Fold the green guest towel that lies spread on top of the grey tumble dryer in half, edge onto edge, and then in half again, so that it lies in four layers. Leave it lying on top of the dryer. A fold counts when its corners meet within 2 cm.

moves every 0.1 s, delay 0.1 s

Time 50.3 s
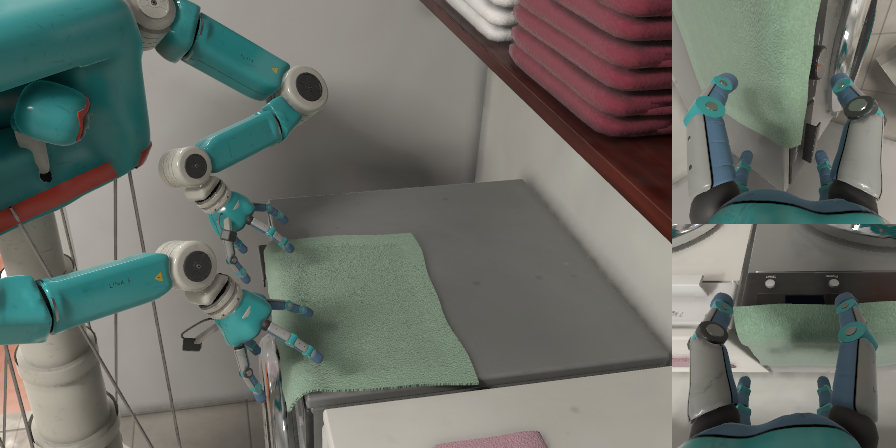C531 R479687462559580510544457579126t500427623i573500623m500573623r427500623e390629415 L466685533558581510455541421122t500568623i568500623m500432623r432500623e481630582

R501519501 L501519501e502498492
R500508500 L500508500e501499496
hold
hold
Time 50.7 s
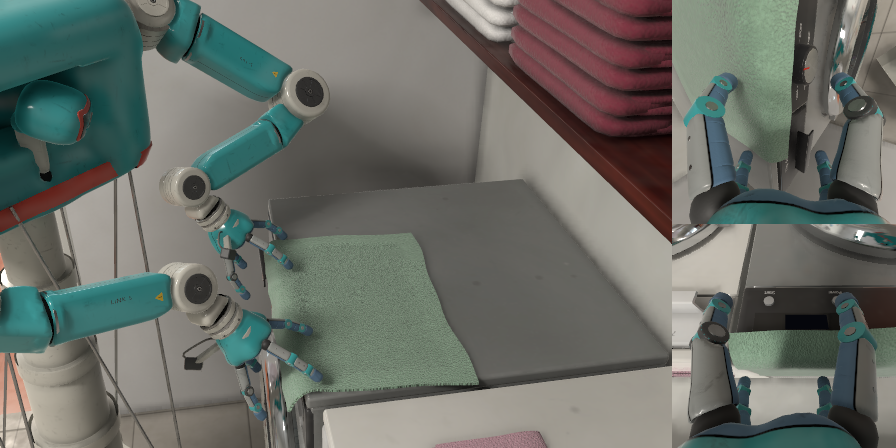C531 R479693463559580510544457579126t500427623i573500623m500573623r427500623e390631418 L466692533558581510455541421122t500568623i568500623m500432623r432500623e482630579

hold
R500499500 L500499501
R503499501500500499500t500506500i495500500m500495500r505500500 L503499502t500493500i494500500m500506500r506500500
R513501503501500494500 L513499505e510484501
R523503504502500490500t500505500 L523500509e516472501
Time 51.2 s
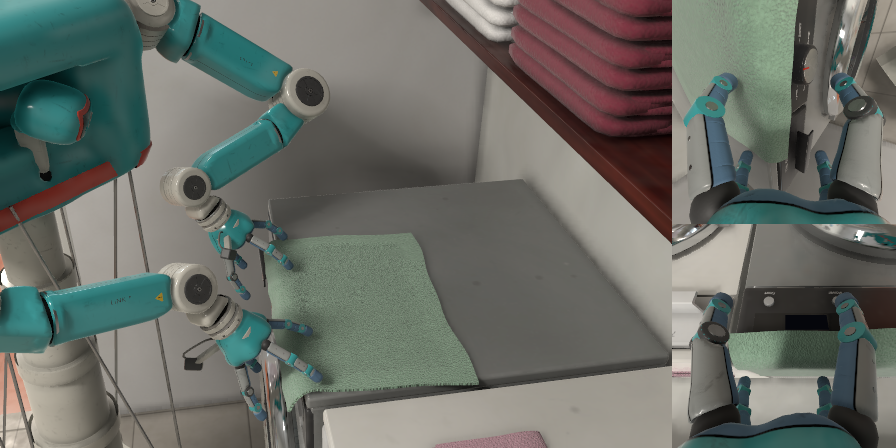C531 R479694463560580510544457579126t500428623i572500623m500572624r428500624e390631418 L467692533558581510455541421120t500567623i567500623m500433623r433500623e482629580

R523503504501500493500t500504500i496500500m500496500r504500500 L525499510t500498500i495500500m500505500r505500500e515470502
R517500504500500497500t500503500i496500500m500496500r504500500 L519498509t500499500i495500500m500505500r505500500e511475501
R509497502i496500500m500496500r504500500 L510497506t500499500i495500500m500505500r505500500e507484499
R503496499t500502500i496500500m500497500r503500500 L502497503t500497500i495500500m500505500r505500500e504492498
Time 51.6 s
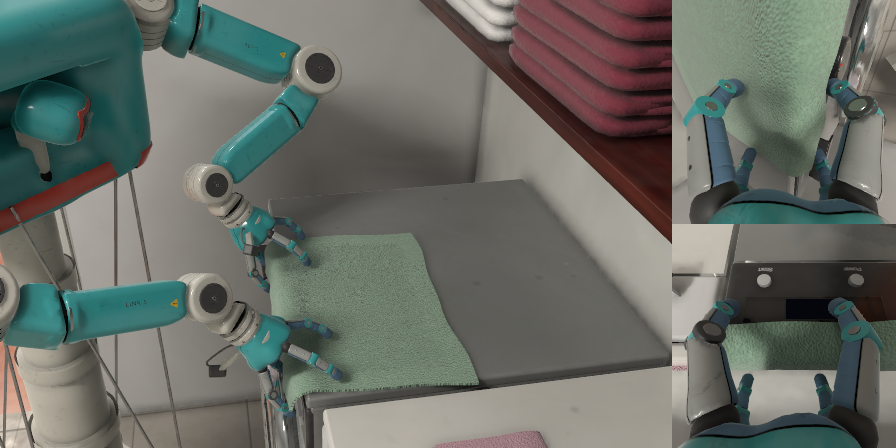C531 R489695464567573511539452578117t500435623i565500624m500566624r434500624e393633425 L476692537558581510455541421107t500561623i560500623m500440623r441500623e488618580

R500496497t500503500i496500500m500497500r503500500 L498496502t500496500i495500500m500505500r505500500e502496498
R498496498i496500500m500497500r503500500 L498496502t500496500i495500500m500505500r505500500
R498495498t500503500i496500500m500497500r503500500 L497496503t500496500i494500500m500506500r505500500
R498495498t500503500i496500500m500497500r503500500 L497495503t500496500i494500500m500506500r505500500
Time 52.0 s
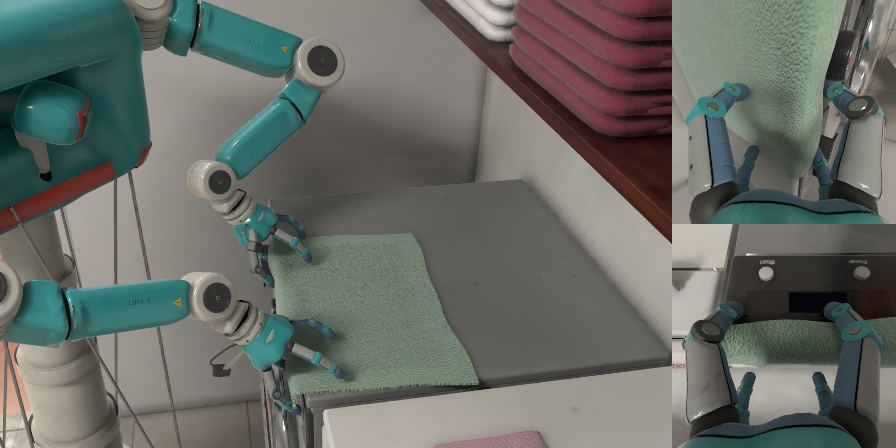C531 R489694464567573511539452578109t500439623i560500624m500561624r439500624e393632424 L476691538558581510455541421096t500557623i553500623m500447623r447500623e489615580

R498495498t500503500i496500500m500497500r503500500 L497495502t500496500i495500500m500505500r505500500
R498496498t500503500i496500500m500496500r503500500 L498496502t500496500i495500500m500505500r505500500
R498496497t500503500i496500500r503500500 L497496502t500496500i495500500m500505500r505500500
R498496497t500503500i496500500m500496500r504500500 L497496502t500496500i495500500m500505500r505500500e502496495
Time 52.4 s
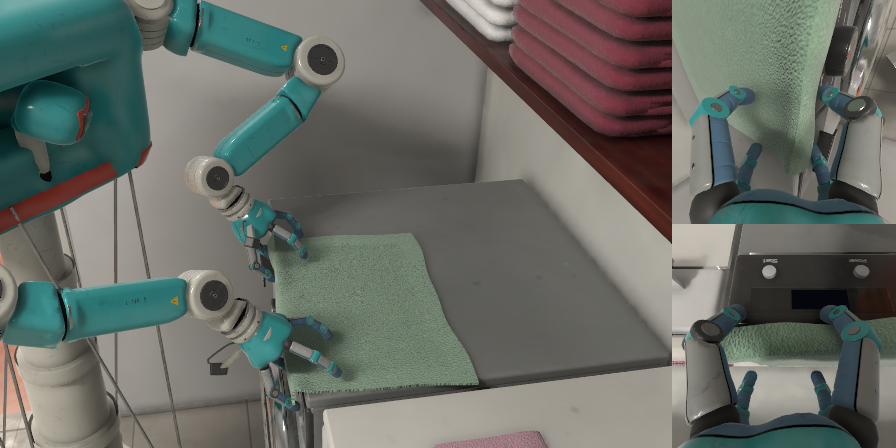C531 R489692463567573511539452578103t500442623i556500624m500558624r442500624e393631422 L476689539558581510455541421087t500553623i548500623m500452623r452500623e490615581

R499496498t500503500i496500500m500496500 L497497502t500496500i495500500m500505500r505500500e503494492
R499496498t500503500i496500500r504500500 L497497501t500496500i495500500m500505500r505500500e503495493
R498496498t500503500i496500500m500496500r504500500 L497497502t500496500i495500500m500505500r505500500e502496494
R498496498t500503500i496500500m500496500 L497497502t500495500i495500500m500505500r505500500e502496494
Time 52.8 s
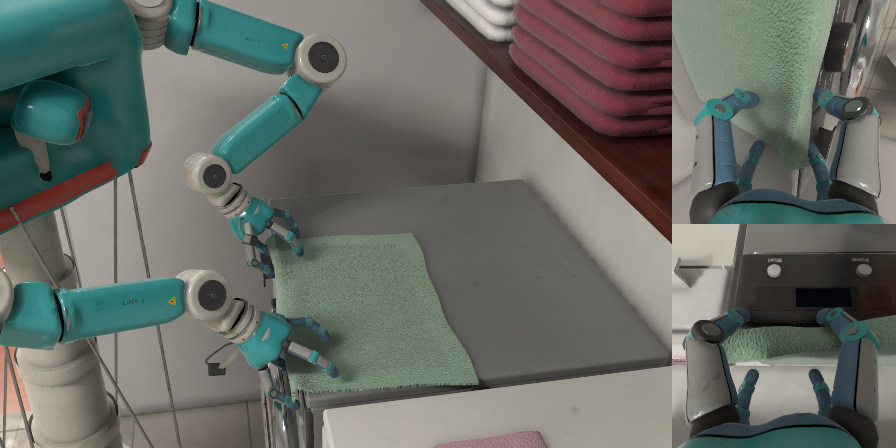C531 R488691461567573511539452578094t500446623i552500623m500554624r446500624e392631421 L474688539558581510455541421075t500547623i542500623m500458623r458500623e491612578

R498496498t500503500i496500500m500496500r504500500 L497497502t500495500i495500500m500505500r505500500e502496495
R498497498t500503500i496500500m500496500r504500500 L497496502t500495500i495500500m500505500r505500500e502496495
R498497498t500503500i496500500m500496500r504500500 L497496503t500495500i495500500m500505500r505500500e501497497
R498496498t500503500i495500500m500496500r504500500 L497497503t500495500i495500500m500505500r505500500
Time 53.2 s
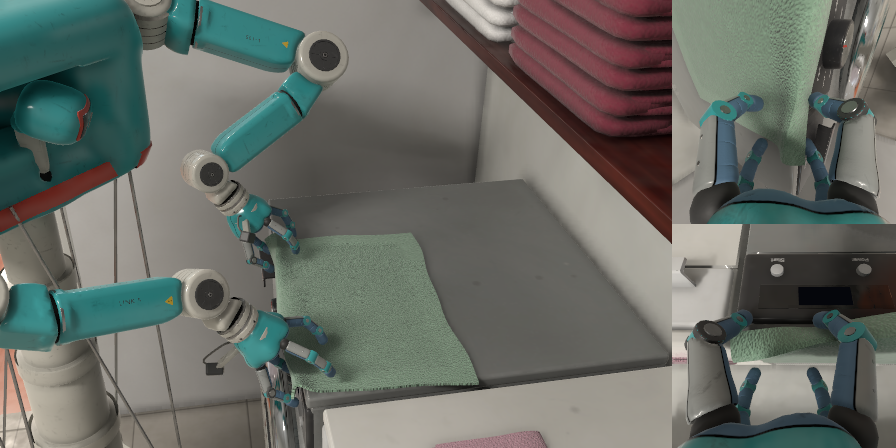C531 R488690460567573511539452578086t500449623i547500623m500549624r450500624e391631419 L473687540558581510455541421064t500541623i536500623m500464623r463500623e492610576

R498496498t500503500i495500500m500496500r504500500 L498497502t500495500i495500500m500505500r505500500
R499496498t500503500i495500500m500495500r504500500 L497497502t500495500i495500500m500505500r505500500
R499496498t500503500i495500500r505500500 L497497502t500495500i495500500m500505500r505500500e501498497
R498496497t500504500i495500500m500495500r505500500 L497497502t500495500i495500500m500505500r505500500e502496495
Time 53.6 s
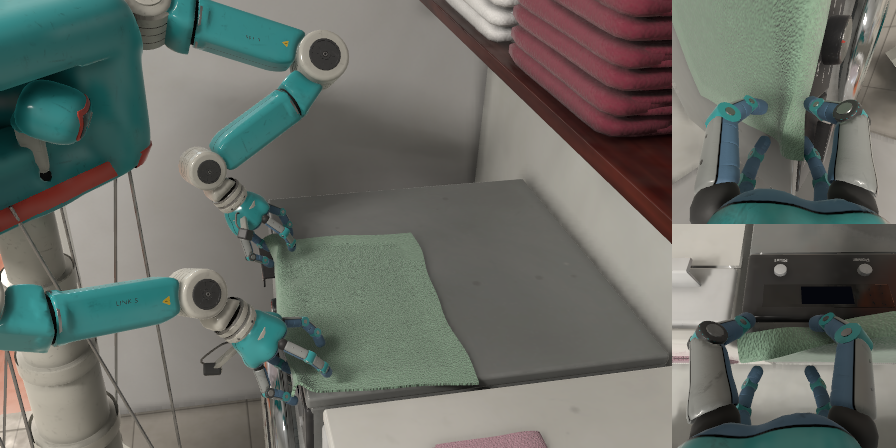C531 R487689459567573511539452578079t500452623i543500623m500545624r454500624e391630418 L473687541558581510456542421054t500536623i532500623m500469623r468500623e492610576

R498497497t500505500i495500500m500495500r505500500 L498496502t500495500i495500500m500505500r505500500e502495494
R498497498t500505500i495500500m500495500r505500500 L498497502t500495500i495500500m500505500r505500500e502496496
R498496498t500505500i494500500m500495500r505500500 L498497502t500495500i495500500m500505500r505500500e501497497
R499496498t500505500i494500500m500495500r505500500 L498497503t500495500i495500500m500505500r505500500
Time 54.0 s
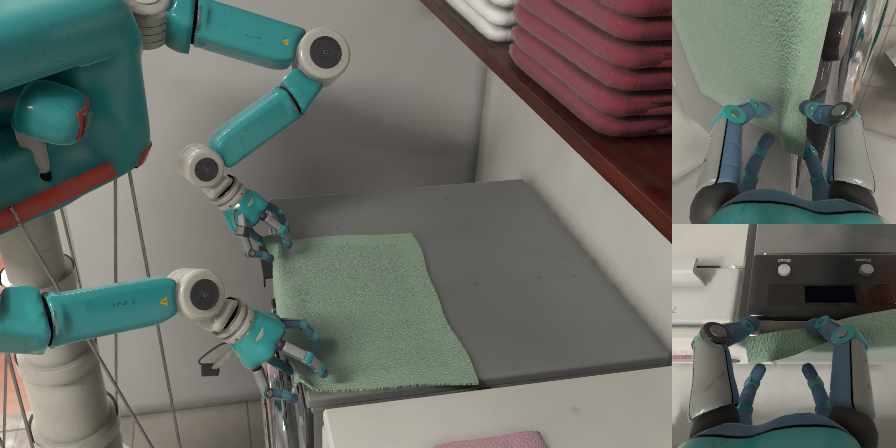C531 R486688458567573511539452578068t500458623i537500624m500539624r460500624e390630416 L472686542558581510456542421041t500529623i525500623m500475623r474500623e492608574

R499496498t500505500i494500500m500494500r505500500 L498497503t500495500i495500500m500505500r505500500
R499496498t500505500i494500500m500494500r506500500 L498497503t500495500i495500500m500505500r505500500
R499496498t500505500i494500500m500494500r506500500 L498496503t500495500i495500500m500505500r505500500
R499497498t500505500i494500500m500494500r506500500 L498497502t500495500i495500500m500505500r505500500
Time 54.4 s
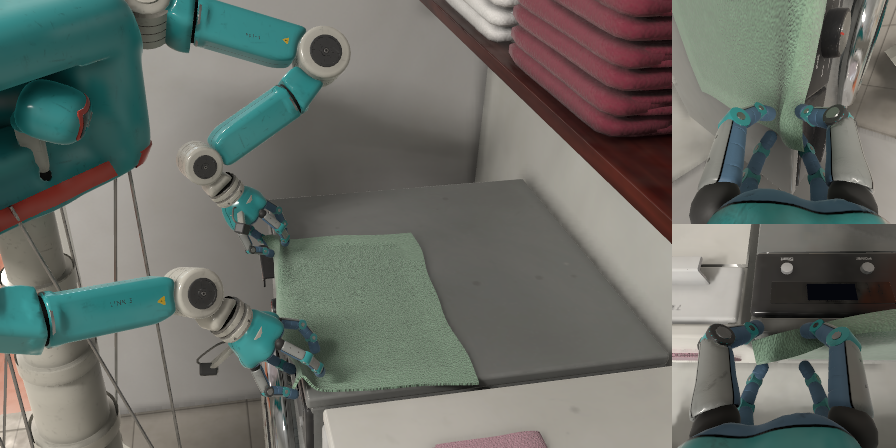C531 R486687457567573511539452578055t500464623i531500624m500533624r466500624e390629415 L471685543558581510455541421030t500524623i520500623m500480623r480500623e492608575

R499497498t500505500i494500500m500494500r506500500 L498497502t500495500i495500500m500505500r505500500
R499496498t500505500i494500500m500494500r506500500 L498497503t500495500i495500500m500505500r505500500
R499496498t500505500i494500500m500494500r506500500 L498497503t500495500i495500500m500505500r505500500
R499497498t500505500i494500500m500494500r506500500 L498498502t500494500i494500500m500505500r506500500
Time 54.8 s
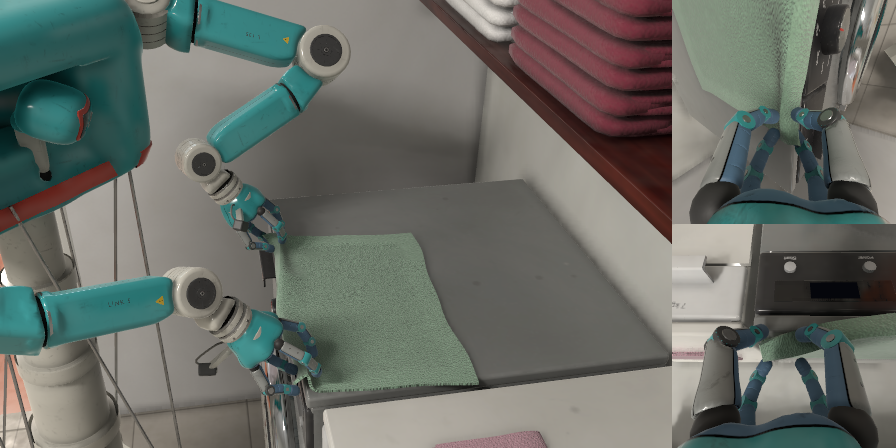C531 R486686456567573511539452578043t500470623i524500624m500527624r473500624e390628414 L471684544558581510455542421019t500518624i515500624m500486623r485500624e492607575

R499497498t500505500i493500500m500494500r506500500 L498498502t500494500i494500500m500505500r506500500
R499497498t500505500i493500499m500494499r506500499 L499498502t500494499i493500499m500506499r507500499
R499497498t500505500i493500499m500494499r506500499 Lt500494499i492500499m500507499r508500499
R499497498t500505500i494500500m500494500r506500500 Lt500494499i492500498m500507499r508500498
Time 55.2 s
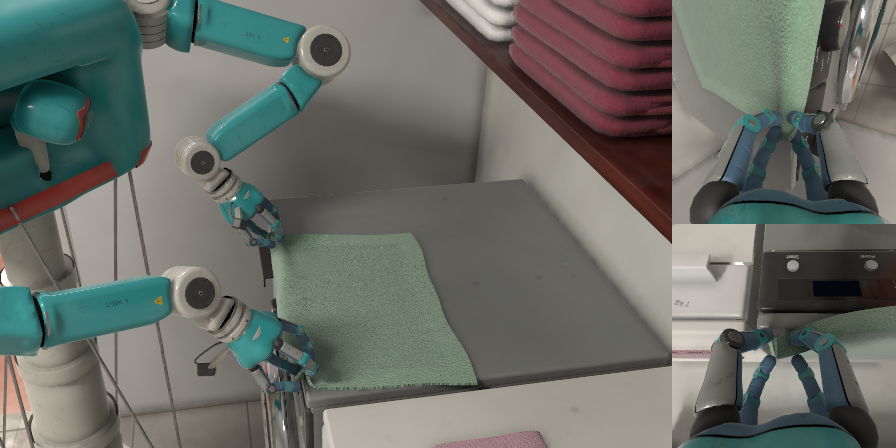C531 R486686455567573511539452578030t500477623i517500624m500520623r479500623e389628413 L470684545558581510456542421010t500513624i511500625m500489624r488500625e492607576

R499497498t500505500i495500500m500495500r505500500 Lt500494499i490500499m500508498r504500498
Rt500505500i495500500m500495500r505500500 Lt500493499i489500500m500504498
Rt500505500i494500500m500494500r506500500 Lt500494497i489500494m500510495r512500495
Rt500505500i494500500m500494500 Lt500490494i483500489m500517491r519500491
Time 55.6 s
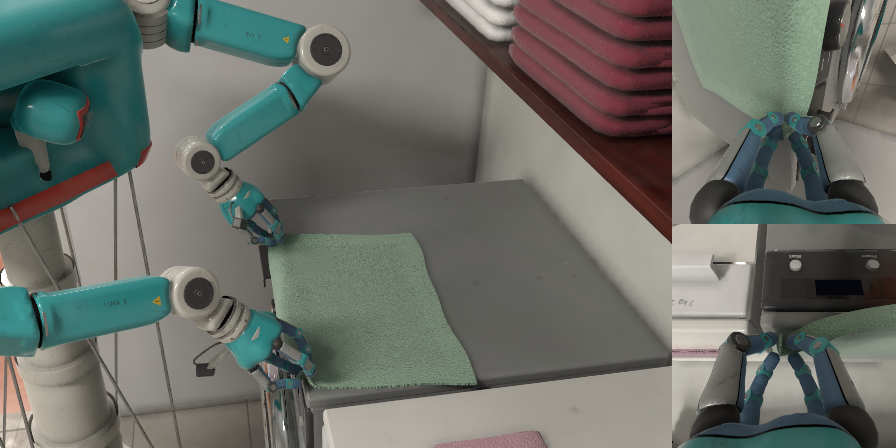C531 R486685454567573511539452578020t500482623i512500624m500515623r484500623e389628413 L470684545558581510456542421008t500511625i509500627m500489626r488500625e492607576

Rt500505500i493500499m500494500r506500500 Lt500486491i479500483m500523486r526500486
Rt500506500i491500500m500493499r506500499
Rt500506499i489500500m500491498r507500499 Li483500488
Rt500507499i492500499m500490498r507500499
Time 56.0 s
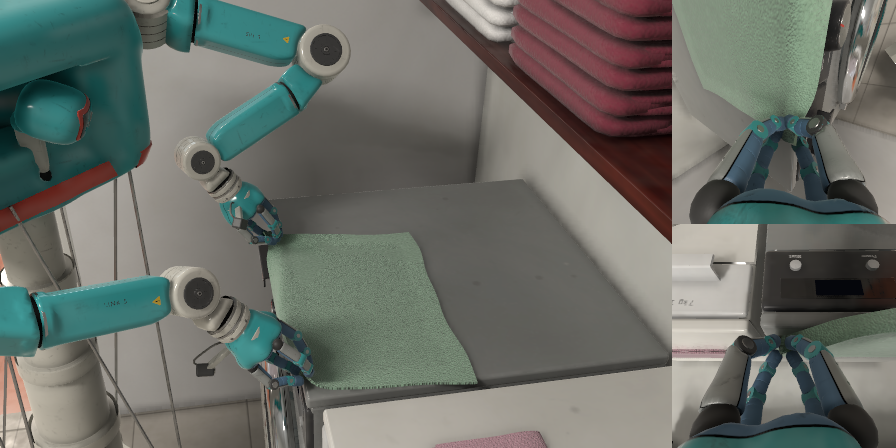C531 R486685454567573511539452578013t500486624i510500626m500513625r489500624e389628413 L470684545558581510456542421003t500507623i503500623m500491625r488500626e492607576

Rt500507499i495500495m500488500r507500499
Rt500507499m500495497r509500501
Rt500508498r510500500
Rt500506497i490500496m500491496r511500497
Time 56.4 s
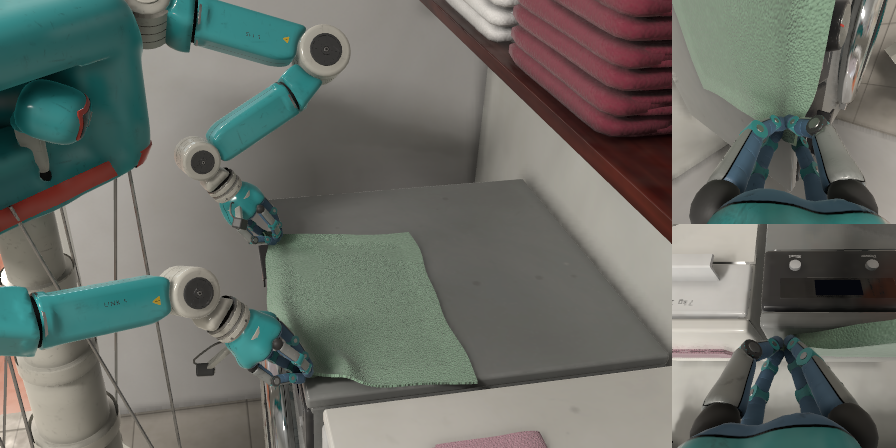C531 R486685454567573511539452578006t500490625i509500627m500509628r491500626e389628413 L470684545558581510456542421003t500507623i503500623m500491625r488500626e492607575

Rt500510494i482500495m500480493r515500489
Rt500514491i476500490m500473489r521500484
Rt500516491i473500487m500471486r524500482
hold
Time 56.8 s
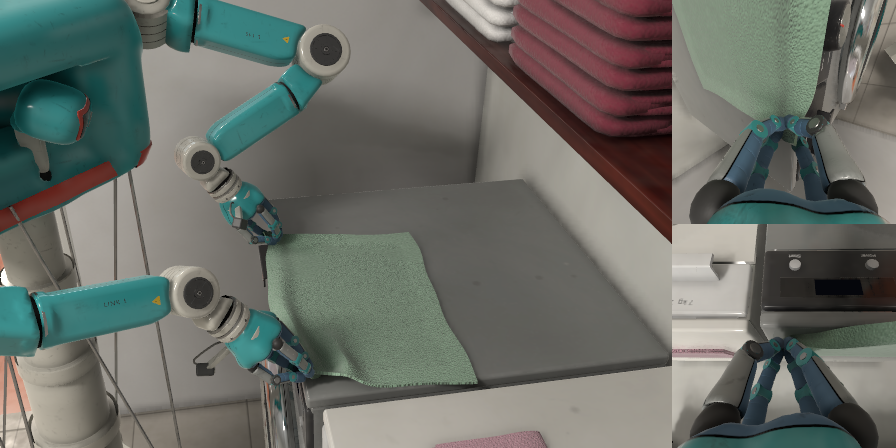C531 R486685454567573511539452578003t500492624i506500628m500508628r490500627e389628413 L470684545558581510456542421003t500507623i503500623m500491625r488500626e492607575

Rr525500484
Ri474500485m500472484
hold
R500498500
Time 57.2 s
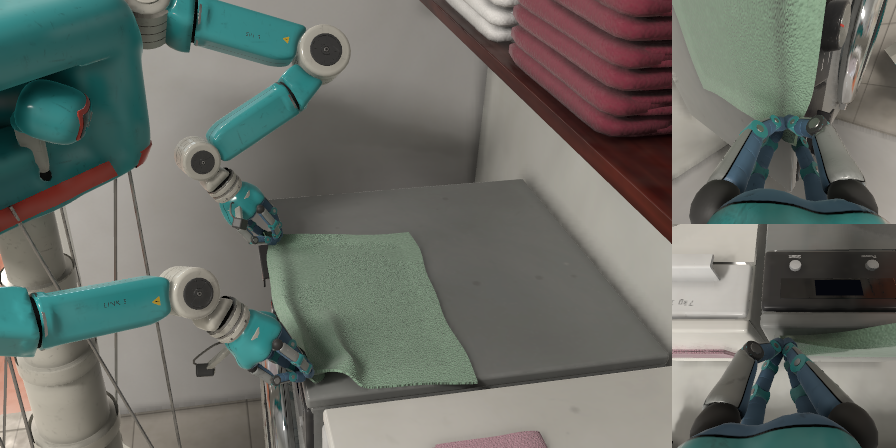C531 R486685454567573511539452578002t500492624i506500628m500508628r490500627e389628413 L470684545558581510456542421003t500507623i503500623m500491625r488500626e492607575

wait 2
Lm500522487
R498499500
R494500499
R489500498
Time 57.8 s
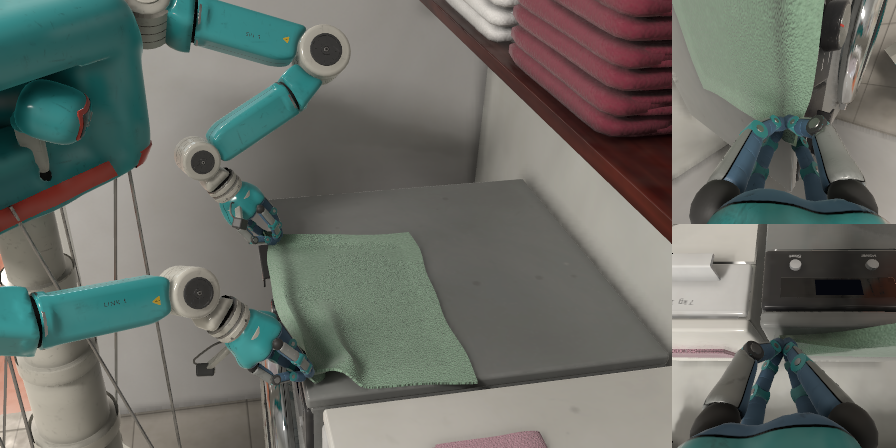C531 R485685454567573511539452578002t500492624i506500628m500508628r490500627e388628412 L470684545558581510456542421003t500507623i503500623m500491625r488500626e492607575

R488500498
R490500498
R494499500
hold
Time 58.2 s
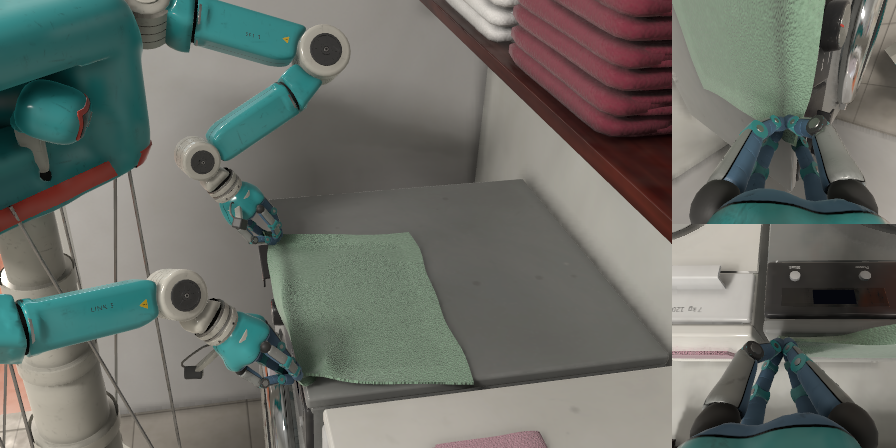C531 R481686453567573511539452578001t500492624i506500628m500507628r490500627e385629410 L470684545558581510456542421003t500507623i503500623m500491625r488500626e492607575

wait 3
R500499500
R500499499
hold
hold
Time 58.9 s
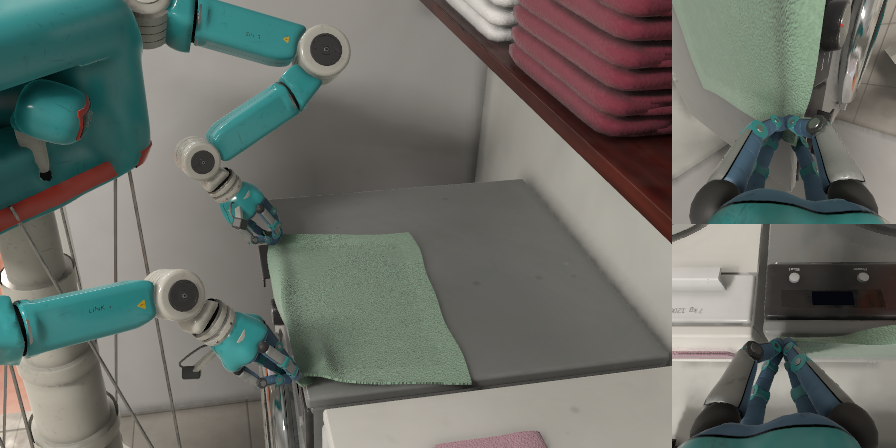C531 R481685453567573511539452578001t500492624i506500628m500507628r490500627e385629410 L470684545558581510456542421003t500507623i503500623m500491625r488500626e492607575

hold
R499501500499500504500
R498503500499500508500
R497504500498500509500
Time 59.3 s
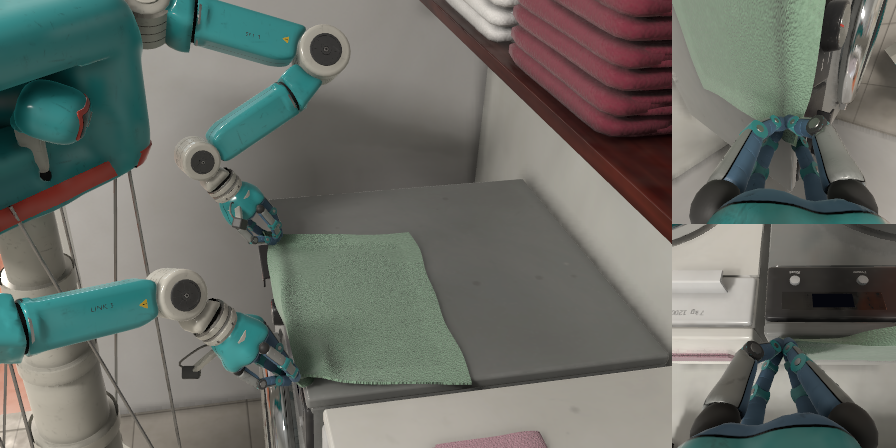C531 R480686453563577511542455579002t500492624i506500628m500507628r490500627e387627410 L470684545558581510456542421003t500507623i503500623m500491625r488500626e492607575

R497503500498500508500
R498502500499500505500
hold
hold
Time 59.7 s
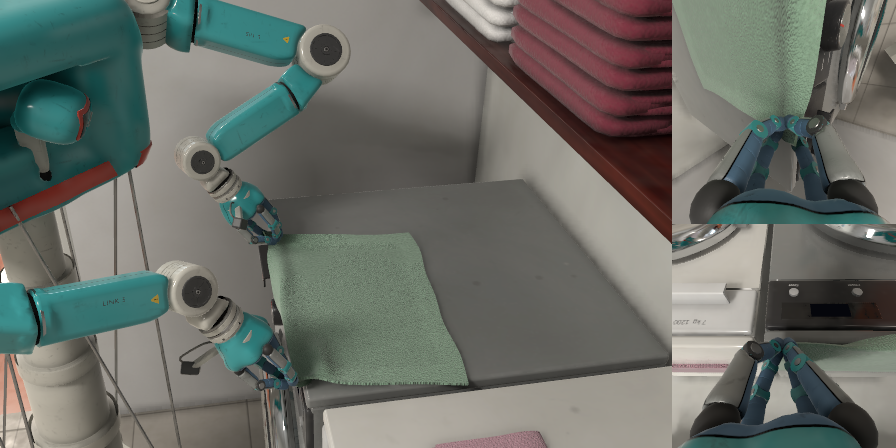C531 R480688453557581510545459579002t500492624i506500628m500507628r490500627e389625411 L470684545558581510456542421003t500507623i503500623m500491625r488500626e492607575

hold
Rt500509494i481500490m500479489r519500488
Rt500486501i505500500m500503499r494500498
Rt500464501i532500501m500531500r463500499
Rt500455500i548500497m500547496r454500497
Rt500466498i542500496m500542496r458500497
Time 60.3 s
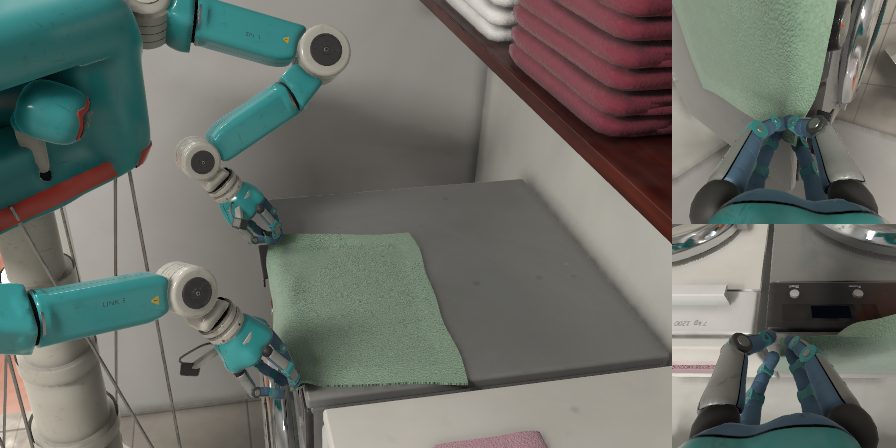C531 R480688452557582510545459579035t500470626i518500629m500519629r474500627e389625411 L470684545558581510456542421003t500507623i503500623m500491625r488500626e492607575

Rt500480497i532500494m500531494r477500496
Ri517500496r490500498
Ri509500498m500508498
hold
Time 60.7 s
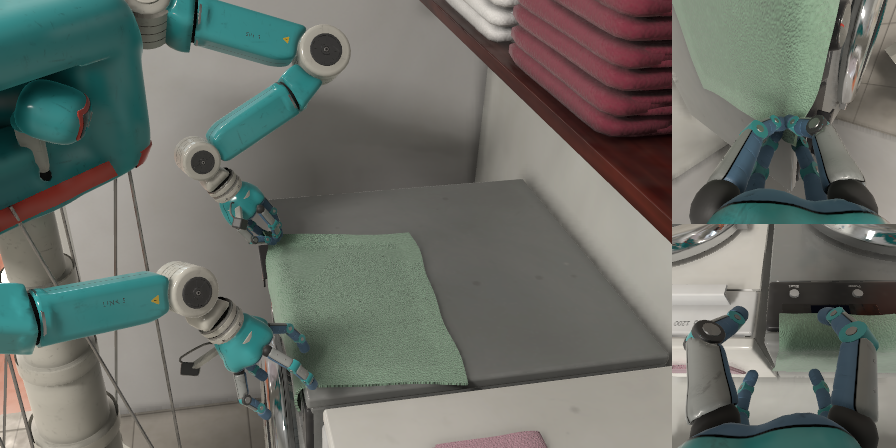C531 R480688453557582510545459579100t500443623i556500624m500557623r443500623e389625411 L470684545558581510456542421003t500507623i503500623m500491625r488500626e492607576

hold
hold
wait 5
R496499500
R492498499500500498500
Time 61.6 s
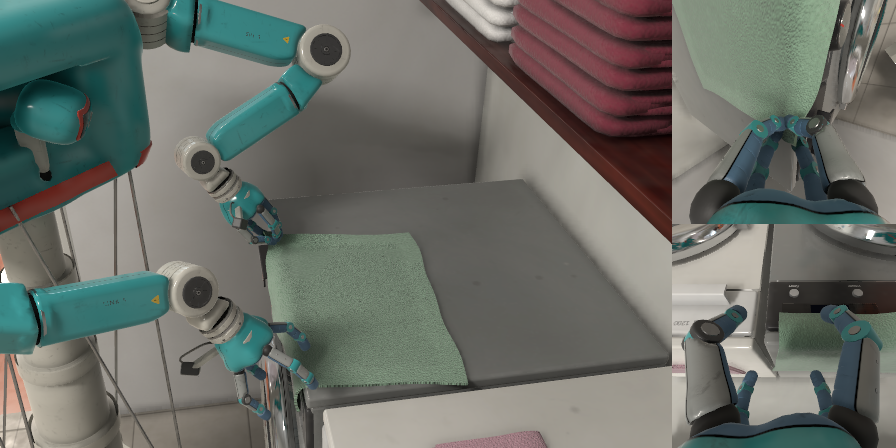C531 R480688453557582510545459579101t500442623i557500623m500557623r443500623e389625411 L470684545558581510456542421003t500507623i503500623m500491625r488500626e492607576

R488498497501500495500
R485498497501500494500
R484499497501500495500
R486498498501500494500
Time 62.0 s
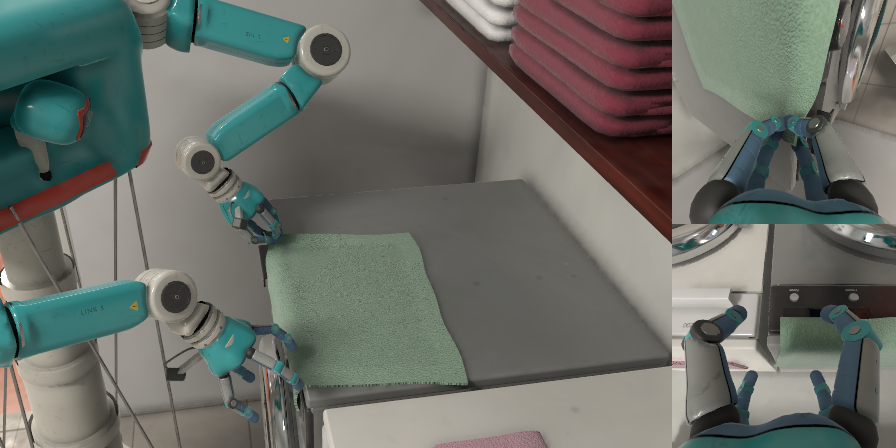C531 R474688452562578510542456579101t500442623i557500623m500557623r442500623e384628407 L470684545558581510456542421003t500507623i503500623m500491625r488500626e492607576

R488498498501500494500
R491499499501500494500
R494499501501500494500
R496499503501500494500
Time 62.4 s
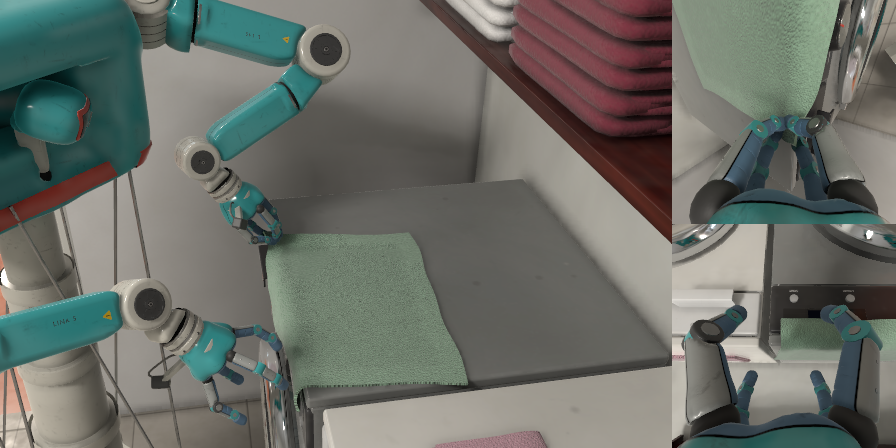C531 R470687451569571512538450578101t500442623i557500623m500557623r442500623e375633404 L470684545558581510456542421003t500507623i503500623m500491625r488500626e492607576

R497501503501500494500
R498502503501500493500
R499502504501500493500
R499503505501500493500
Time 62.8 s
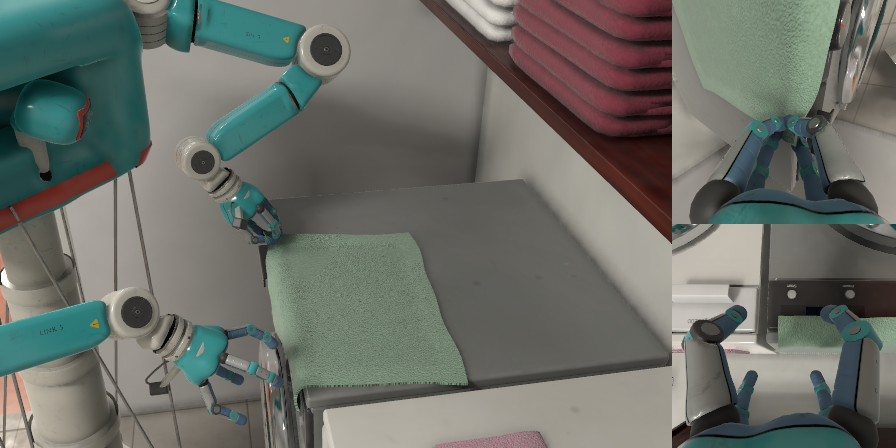C531 R469688452576564513533446577101t500442623i557500623m500557623r442500623e370638406 L470684545558581510456542421003t500507623i503500623m500491625r488500626e492607576

R500504505502500493500
R500504505502500493500
R501504505501500493500
R501505505501500493500
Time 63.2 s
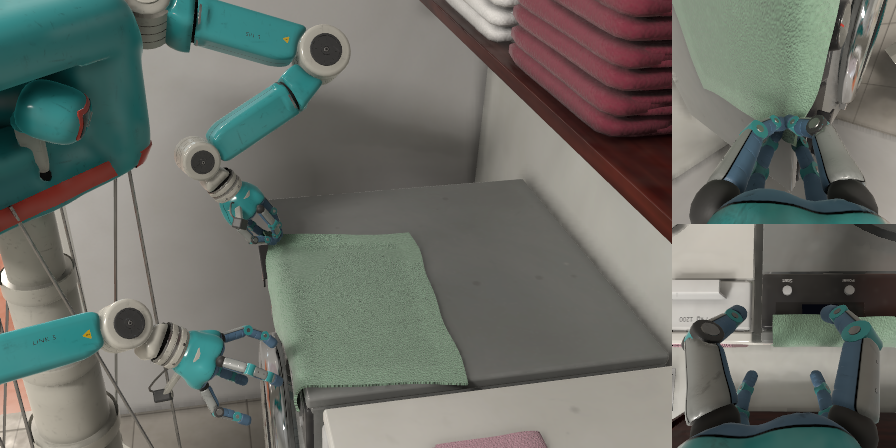C531 R470690455582555514527441576101t500442623i557500623m500557623r442500623e366644410 L470684545558581510456542421003t500507623i503500623m500491625r488500626e492607576

R501505505501500493500
R500505505501500493500
R501505506501500493500
R501505505501500493500
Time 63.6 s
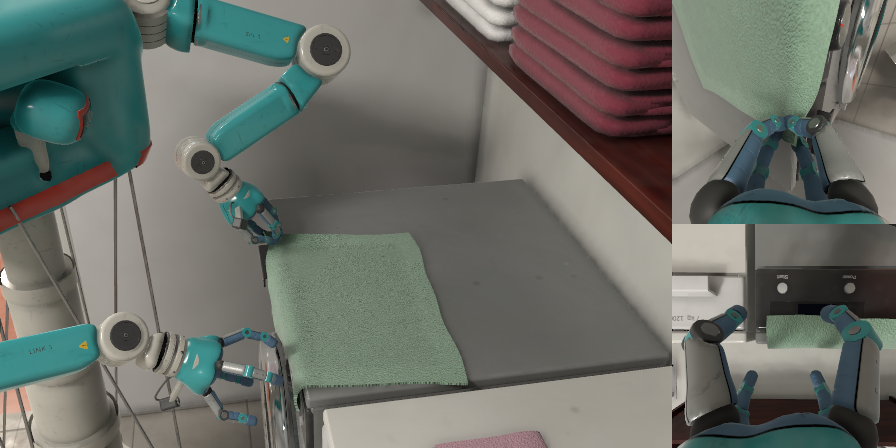C531 R471693457588546515520437575101t500442623i557500623m500557623r442500623e362651416 L470684545558581510456542421003t500507623i503500623m500491625r488500626e492607576

R501505505501500494500
R501505505501500494500
R501504505501500494500
R501504504501500494500
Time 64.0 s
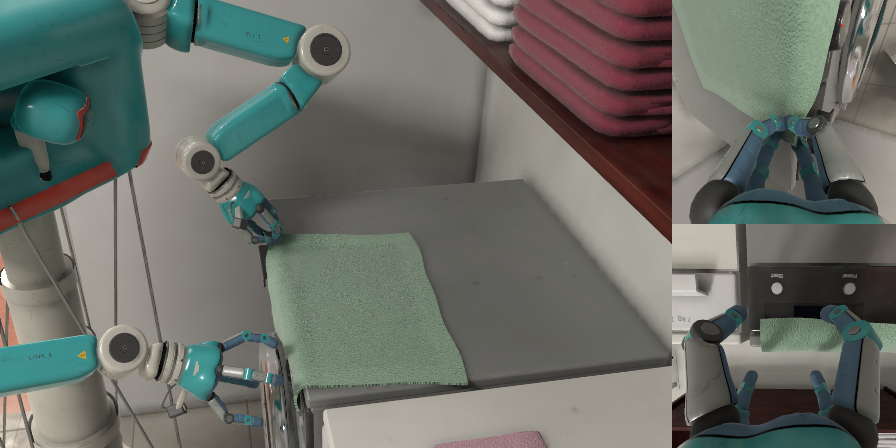C531 R472695459591537516514435574101t500442623i557500623m500557623r442500623e358656424 L470684545558581510456542421003t500507623i503500623m500491625r488500626e492607576

R501503504501500495500
R500503504501500496500
R500502503501500497500
hold
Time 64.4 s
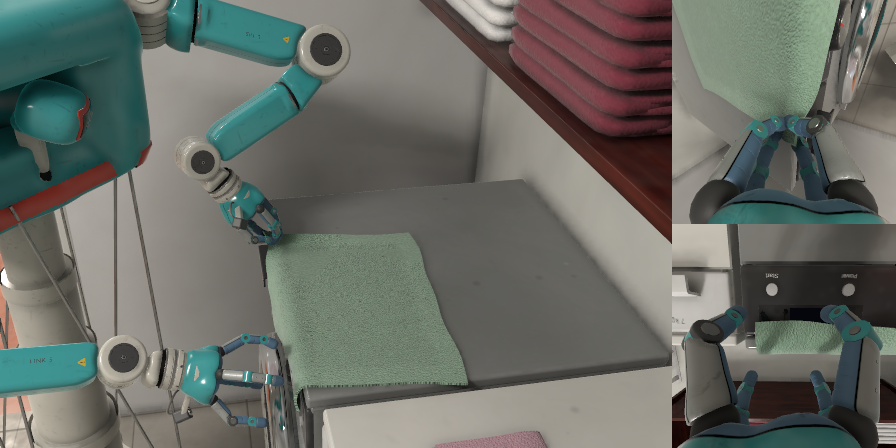C531 R472696461594531516510433573101t500442623i557500623m500557623r442500623e356660431 L470684545558581510456542421003t500507623i503500623m500491625r488500626e492607576

R499499500
hold
hold
R507499507
R516499512
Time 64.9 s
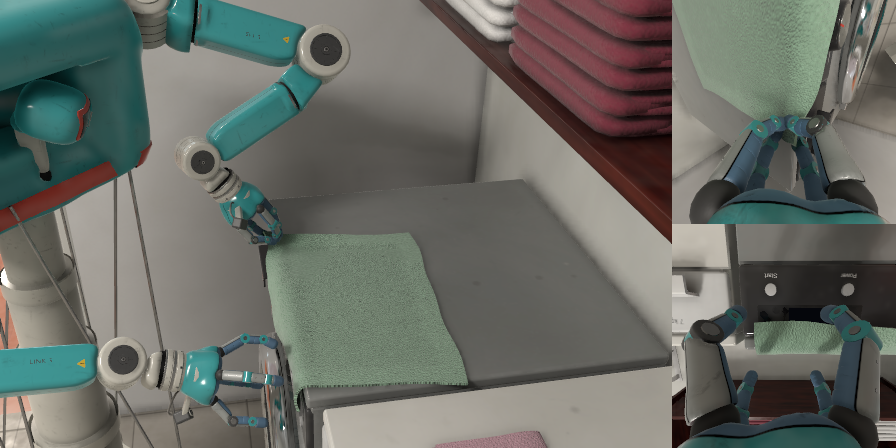C531 R472697461594531516510433573101t500442623i557500623m500557623r442500623e357660432 L470684545558581510456542421003t500507623i503500623m500491625r488500626e492607576

R520498515
R518498514
R513500510
R508503505
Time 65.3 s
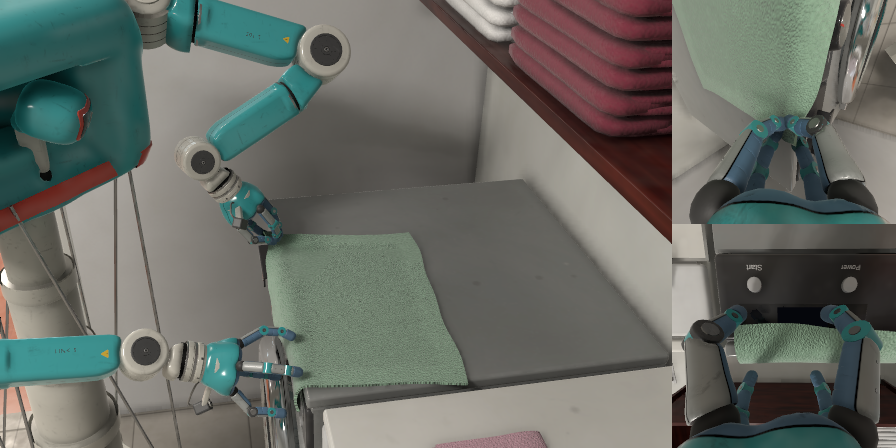C531 R481696466594531516509432573101t500442623i557500623m500557623r442500623e365659439 L470684545558581510456542421003t500507623i503500623m500491625r488500626e492607575

R506507502499500501500
R505508501499500502500
R506502501499500507500
R506498500498501513500e527478467
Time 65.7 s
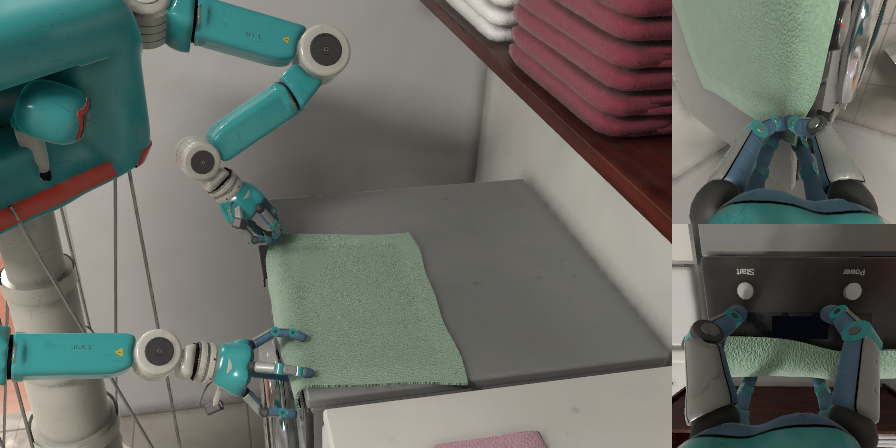C531 R483699467593532516510433574103t500442623i557500623m500559623r442500623e367658441 L470684545558581510456542421003t500507623i503500623m500491625r488500626e492607575

R506496498497501516500
R506496498497500518500r502500500
R505495500497500518500m500498501
R505496500497500516500m500497501
